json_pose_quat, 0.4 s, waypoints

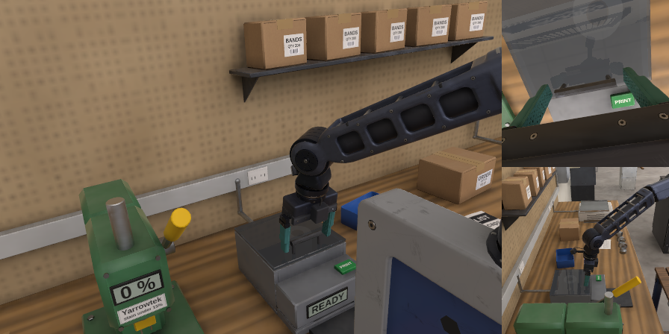R -19 747 1037, 0 18 -98, 100 0 0, 104. Camera -429 153 1508, 40 84 -37, 88 -46 -8
{"arm": {"position": [-0.019, 0.747, 1.037], "rotation": [0.062, -0.703, -0.706, -0.063], "gripper": 0.104}}

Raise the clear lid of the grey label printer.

{"arm": {"position": [-0.019, 0.749, 1.049], "rotation": [0.065, -0.702, -0.706, -0.068], "gripper": 0.082}}
